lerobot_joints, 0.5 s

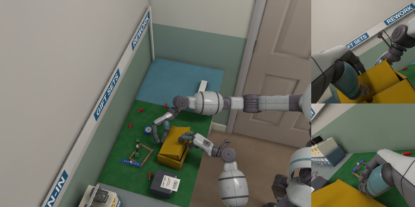R joints 73 15 -40 72 81 -54 17, 845 120 76, -32 76 -57, 92 39 0, 2, tips 21 48 153, 30 70 155, 6 71 154. L joints 45 36 -46 128 -41 -64 70, 698 106 132, 80 4 -60, -60 -3 -80, 31, tips 21 -34 153, 30 -84 154, 6 -86 154. Torso joints 432. Camera 378 974 1686, 30 -53 -79, -90 -43 -5
{"right_j1.pos": 73.3, "right_j2.pos": 14.8, "right_j3.pos": -39.8, "right_j4.pos": 71.6, "right_j5.pos": 81.5, "right_j6.pos": -54.1, "right_j7.pos": 17.4, "right_grip.pos": 1, "right_thumb_x.pos": 20.6, "right_thumb_y.pos": 48.2, "right_thumb_z.pos": 152.6, "right_index_x.pos": 29.6, "right_index_y.pos": 70.0, "right_index_z.pos": 154.8, "right_middle_x.pos": 6.2, "right_middle_y.pos": 70.5, "right_middle_z.pos": 154.3, "left_j1.pos": 45.2, "left_j2.pos": 36.2, "left_j3.pos": -46.1, "left_j4.pos": 128.0, "left_j5.pos": -41.5, "left_j6.pos": -64.5, "left_j7.pos": 69.6, "left_grip.pos": 26, "left_thumb_x.pos": 21.1, "left_thumb_y.pos": -33.5, "left_thumb_z.pos": 152.8, "left_index_x.pos": 29.9, "left_index_y.pos": -83.8, "left_index_z.pos": 154.2, "left_middle_x.pos": 6.0, "left_middle_y.pos": -86.3, "left_middle_z.pos": 154.2, "t1.pos": 432.1}

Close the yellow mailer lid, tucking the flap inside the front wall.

{"right_j1.pos": 73.1, "right_j2.pos": 14.9, "right_j3.pos": -39.9, "right_j4.pos": 71.9, "right_j5.pos": 81.2, "right_j6.pos": -53.8, "right_j7.pos": 17.8, "right_grip.pos": 8, "right_thumb_x.pos": 22.8, "right_thumb_y.pos": 40.2, "right_thumb_z.pos": 154.2, "right_index_x.pos": 29.6, "right_index_y.pos": 69.9, "right_index_z.pos": 154.8, "right_middle_x.pos": 6.2, "right_middle_y.pos": 70.8, "right_middle_z.pos": 154.9, "left_j1.pos": 47.3, "left_j2.pos": 37.4, "left_j3.pos": -45.6, "left_j4.pos": 129.4, "left_j5.pos": -31.7, "left_j6.pos": -67.1, "left_j7.pos": 66.1, "left_grip.pos": 28, "left_thumb_x.pos": 21.1, "left_thumb_y.pos": -33.0, "left_thumb_z.pos": 153.5, "left_index_x.pos": 29.9, "left_index_y.pos": -84.9, "left_index_z.pos": 154.1, "left_middle_x.pos": 6.0, "left_middle_y.pos": -88.0, "left_middle_z.pos": 154.1, "t1.pos": 432.3}
